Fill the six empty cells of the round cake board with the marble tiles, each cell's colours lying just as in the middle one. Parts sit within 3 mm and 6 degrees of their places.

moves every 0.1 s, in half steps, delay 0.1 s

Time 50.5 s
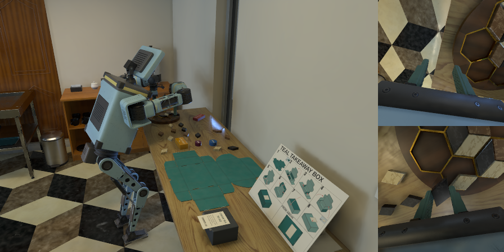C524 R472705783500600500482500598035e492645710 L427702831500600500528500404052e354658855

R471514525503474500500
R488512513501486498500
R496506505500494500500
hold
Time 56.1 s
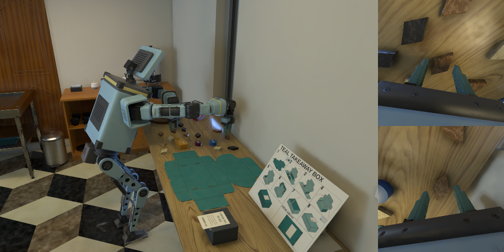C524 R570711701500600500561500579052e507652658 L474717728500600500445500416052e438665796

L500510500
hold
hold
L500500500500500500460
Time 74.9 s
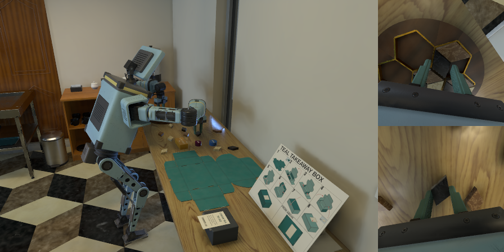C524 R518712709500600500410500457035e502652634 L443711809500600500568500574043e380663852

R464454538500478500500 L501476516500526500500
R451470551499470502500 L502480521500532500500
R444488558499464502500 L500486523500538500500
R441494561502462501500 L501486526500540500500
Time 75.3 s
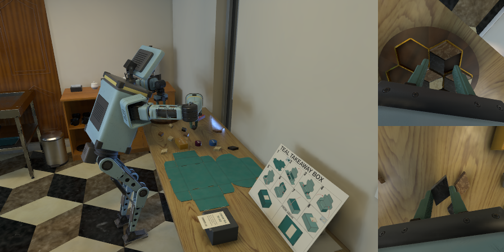C524 R509705718500600499419500441035e503649640 L443706812500600500581500558052e378661852

R440498560502464501500 L501488526500538500500
R440500560500462500500e511490566 L501488526500538500500
R441500561500462500500 L501490528500538500500
R441500561500464500500 L501492528500536500500
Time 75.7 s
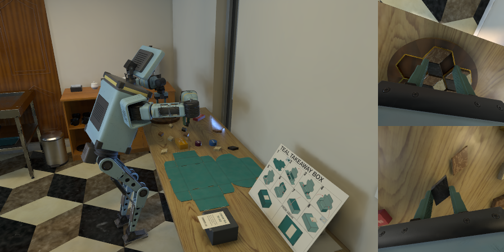C524 R494705733500600500442500418035e506647657 L443704819500600500596500528052e375660853

R441498561502464501500 L502492527500536500500
R443500559502462501500 L501492526499538502500
R440500560500462500500 L499492527500538500500
R440500560500464500500e491492576 L501494528500538500500
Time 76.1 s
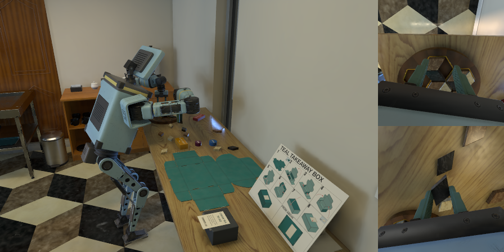C524 R481705746500600500468500405035e506648674 L443702825500600500600500500052e373659854

R440500560502462501500 L501496528500538500500
R441500561502462501500 L501496528500538500500e492492501
R441500561500464500500 L500500523500536500500e492492501
R441498561500464500500 L500504517500530500500
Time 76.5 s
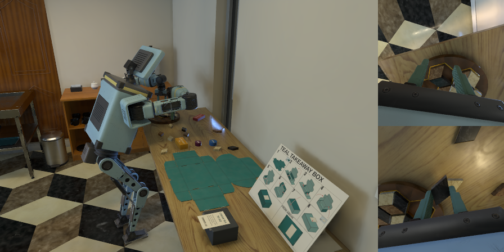C524 R470705758500600500493500400035e503647686 L444701831500600500597500475052e372659854

R442502557500462500500 L500508510500522500500
R446504555502462501500
R456508545502468501500
R474514525501476498500
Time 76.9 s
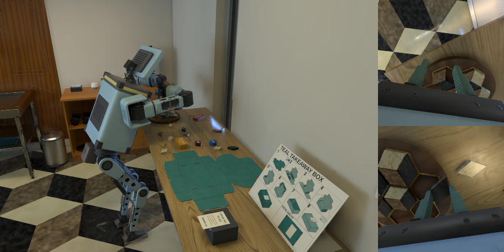C524 R457706771500600499524500403035e496648705 L444702832500600500593500462052e371658854

R489514512501484498500
R496506505
hold
hold
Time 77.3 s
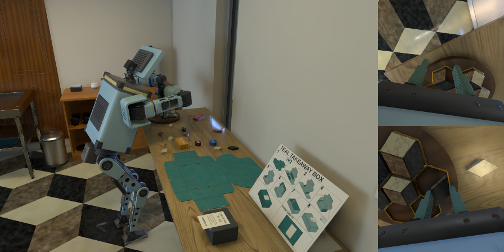C524 R455708773500600500531500405035e494649707 L444702832500600500593500463052e371658854

R500508500
R498518499
R498520499
R501518498
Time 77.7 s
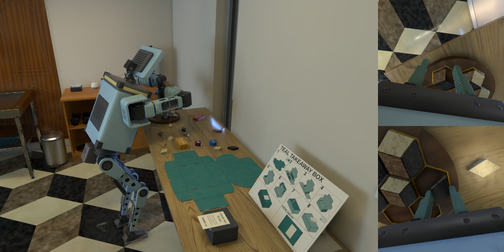C524 R455711773500600500530500405035e494651707 L444702832500600500593500463052e371658854

R501516498
R500514497
hold
hold
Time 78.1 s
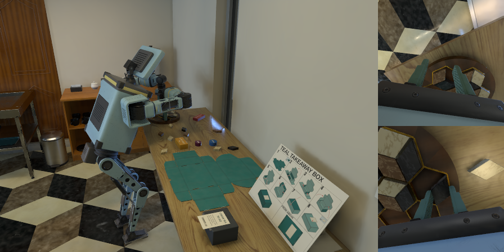C524 R455714772500600500530500405035e495652707 L444702832500600500593500463052e371658854

hold
R500500500499498502510
R500500500500498500508
R500500500500500500500
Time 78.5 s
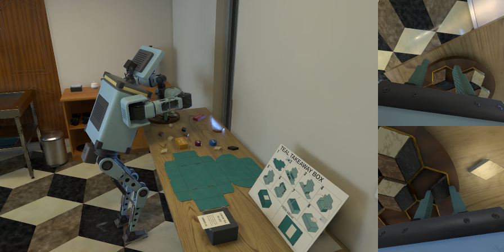C524 R455714772500600500531500405043e495652707 L444702832500600500593500463052e371658854

hold
R501490498 L503500490
R504470495 L509500469
R514460481500502500509 L515500444
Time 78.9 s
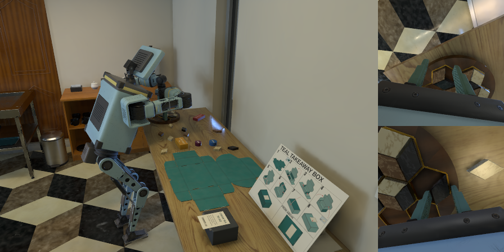C524 R455711772500600500531500405043e495651707 L445702829500600500593500463052e373659854

R533464460 L521502423
R550476440500504500500 L526502409
R562488424500506500500 L528504401e571500479
R567498418500506500500e535494401 L527504398e575498474
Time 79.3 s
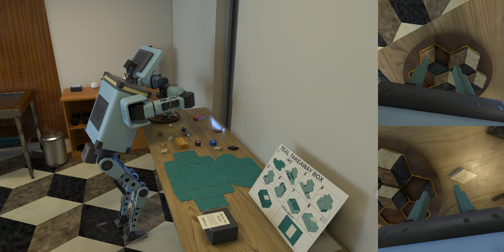C524 R463705762500600500528500404052e499648698 L449702813500600500593500463052e382660852

R567500418500508500500e527496398 L527504398e577500468
R567500418500508500500e520502397 L529504399
R568500416500508500500e514504392 L529506399500502500500
R568502416500506500500e504500398 L529506399
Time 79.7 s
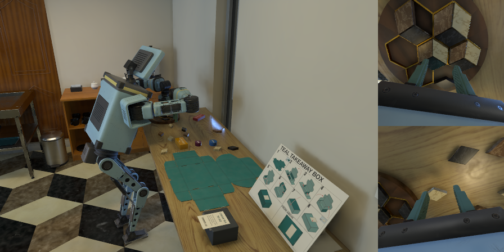C524 R480705741500600501522501402052e507648669 L456704787499600500593501462052e403660842

R567500418498506499500e499502399 L529504399
R567500418497508500500e492506404 L527506398
R567500418497508500500e487506405 L528506401
R569500419500508500500e481506413 L526510406
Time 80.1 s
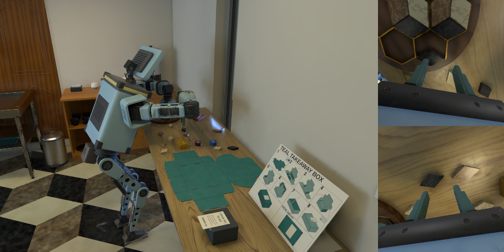C524 R495705723500600500517500401052e505649647 L463705765499600500592501462052e420660828

R567500418500508500500e476504416 L523520417
R567500418498508499500 L517526438
R567502418498506499500 L510528467
R567502418500506500500 L503524490
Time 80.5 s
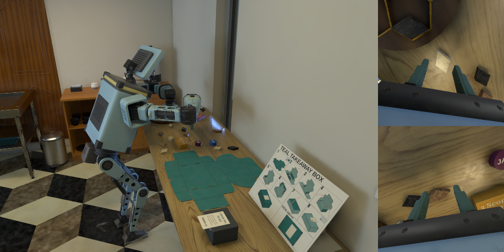C524 R510705705500600500511500401052e499650629 L466710751499600500592501462052e428662817

R567498418500508500500 L501512498
R568498416498508499500
R568500416498508499500
R567500418500508500500
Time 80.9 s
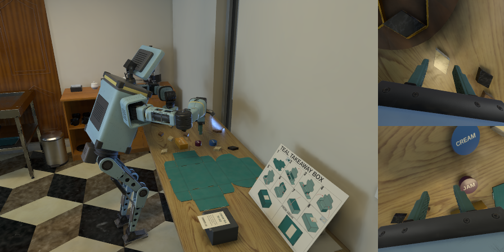C524 R525705686500600500506500400052e493652617 L467712751499600500592501462052e428663817

R566500419500506500500
R567500418498506499500
R567502418498508499500
R564508423498508499500
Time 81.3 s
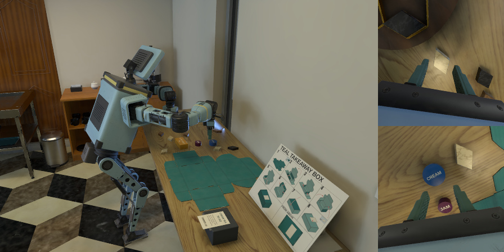C524 R540705668499600500500500400052e489653611 L467712751499600500592500462052e428663817

R556518432501508498500e494498491
R543524450501506498500
R523526472498506499500
R509522492
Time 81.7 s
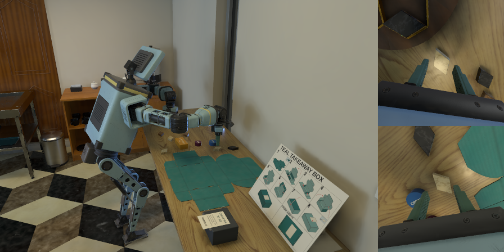C524 R549710657500600500495500400052e488654611 L467711751500600500592500462052e428664817

R501512498
R500502500
hold
hold
